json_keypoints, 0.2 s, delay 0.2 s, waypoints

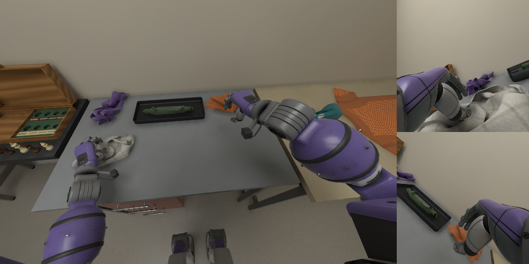R 471 -154 982, 36 10 -93, 90 24 38, 34, tips 15 22 124, 24 71 126, 6 71 125, -10 41 66. L 455 387 840, 68 16 -72, -63 -37 -68, 25, tips 15 -27 125, 24 -66 125, 7 -67 125, -10 -40 67. Base. Head -5 55. Camera 142 -6 1342, 57 -5 -82, -9 -100 0
{"right": {"points": [427.1, -166.5, 1093.5, 446.4, -160.8, 972.2, 494.8, -147.9, 992.5], "thumb": [14.9, 22.2, 124.2], "index": [23.7, 70.8, 125.6], "middle": [5.9, 71.5, 124.8], "ring": [-9.8, 40.7, 65.7]}, "left": {"points": [373.7, 367.8, 926.3, 441.2, 378.9, 825.2, 469.3, 395.5, 855.6], "thumb": [15.0, -26.9, 124.8], "index": [23.7, -66.3, 125.0], "middle": [6.6, -66.6, 125.1], "ring": [-9.9, -40.3, 66.6]}, "base": [0.0, 0.0, 0.000], "head": [-0.086, 0.958]}

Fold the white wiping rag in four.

{"right": {"points": [427.1, -166.2, 1094.1, 446.4, -160.5, 972.8, 494.7, -147.7, 993.1], "index": [23.7, 70.8, 125.7], "middle": [6.3, 72.2, 125.4], "ring": [-9.8, 40.7, 65.8]}, "left": {"points": [376.1, 371.6, 920.3, 443.7, 382.8, 819.5, 471.4, 399.2, 849.4], "thumb": [15.1, -26.8, 124.8], "index": [23.7, -66.0, 125.4], "middle": [6.5, -66.7, 125.0], "ring": [-9.9, -40.8, 65.8]}, "base": [0.1, -0.1, 0.000]}
